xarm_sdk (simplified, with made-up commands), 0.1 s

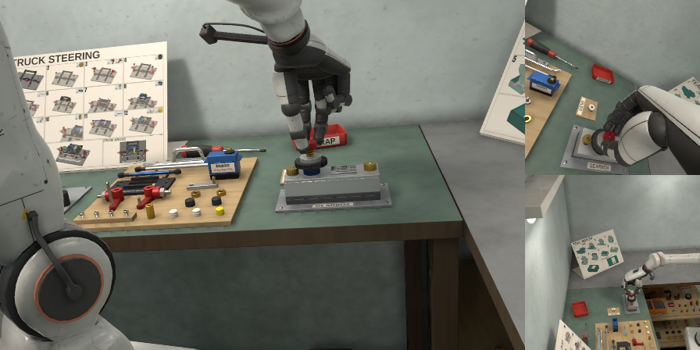R 533 -177 119, 2 -1 -100, 99 -10 2, 18, tips 22 48 177, 33 85 178, 9 89 178, -14 57 93, -30 56 84. Base. Camera -377 -433 400, 88 33 -34, 32 -94 -11
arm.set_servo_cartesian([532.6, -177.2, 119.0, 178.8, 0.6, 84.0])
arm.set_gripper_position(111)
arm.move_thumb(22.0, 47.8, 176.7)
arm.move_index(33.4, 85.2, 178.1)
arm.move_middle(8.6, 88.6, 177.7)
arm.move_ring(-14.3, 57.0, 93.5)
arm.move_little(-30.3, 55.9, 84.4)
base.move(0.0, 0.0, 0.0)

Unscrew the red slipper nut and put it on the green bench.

arm.set_servo_cartesian([532.5, -177.7, 119.5, 178.5, 0.3, 96.5])
arm.set_gripper_position(2)
arm.move_thumb(24.0, 72.8, 167.7)
arm.move_index(31.4, 74.2, 174.1)
arm.move_middle(8.6, 76.6, 172.7)
arm.move_ring(-14.3, 57.0, 89.9)
arm.move_little(-29.4, 55.9, 80.6)
